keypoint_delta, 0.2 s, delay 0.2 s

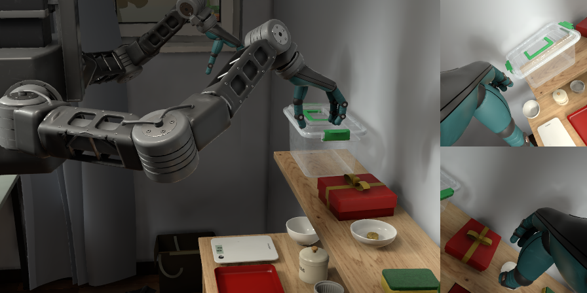R 218 375 1238, 11 99 2, 97 -11 20, 55, tips 15 12 124, 21 81 126, 4 83 125, -12 83 122. L 23 363 1715, 0 100 0, -99 0 -10, 96, tips 15 12 123, 21 -106 124, 4 -106 125, -13 -107 122. Base. Camera 1027, 0 33 94, 100 0 0

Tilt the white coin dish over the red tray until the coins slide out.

R503576430567497517505488517t500516500i500486500m500487500r500486500
